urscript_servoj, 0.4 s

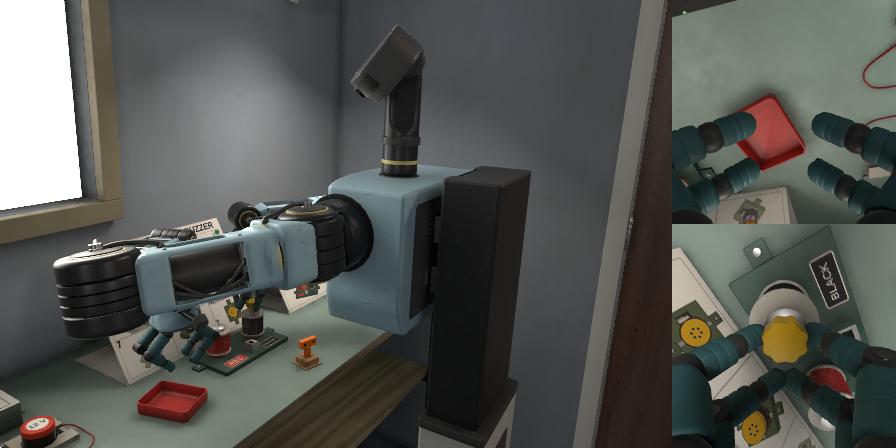R joints 72 29 -82 89 -105 89 86, 496 -103 100, 0 0 -100, -89 47 0, 23, tips 18 -19 130, 19 21 131, -19 6 126, -19 -5 126. L joints 84 73 -95 133 -99 83 138, 351 241 132, 0 1 -100, 23 97 1, 32, tips 19 24 109, 19 -24 109, -19 -24 110, -19 24 109. Torso joints 720. Base. Camera -341 834 622, 51 -82 -24, -85 -53 3
servoj([1.2605, 0.5137, -1.4272, 1.5498, -1.8404, 1.5573, 1.5030]) # right
rq_move(201) # right
set_thumb([0.018, -0.019, 0.130]) # right
set_index([0.019, 0.021, 0.131]) # right
set_middle([-0.019, 0.006, 0.126]) # right
set_ring([-0.019, -0.005, 0.126]) # right
servoj([1.4604, 1.2731, -1.6597, 2.3250, -1.7352, 1.4545, 2.4029]) # left
rq_move(182) # left
set_thumb([0.019, 0.024, 0.109]) # left
set_index([0.019, -0.024, 0.109]) # left
set_middle([-0.019, -0.024, 0.110]) # left
set_ring([-0.019, 0.024, 0.109]) # left
set_torso([0.720])
set_base([0.000, 0.000, 0.0000])

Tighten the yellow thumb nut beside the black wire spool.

servoj([1.1925, 0.5351, -1.3271, 1.5330, -1.8945, 1.6014, 2.6199]) # right
rq_move(236) # right
set_thumb([0.018, -0.005, 0.124]) # right
set_index([0.019, -0.006, 0.120]) # right
set_middle([-0.019, -0.003, 0.122]) # right
set_ring([-0.019, 0.003, 0.122]) # right
servoj([1.4599, 1.2720, -1.6599, 2.3221, -1.7347, 1.4539, 2.4012]) # left
set_ring([-0.019, 0.025, 0.109]) # left
set_base([0.000, 0.000, 0.0002])
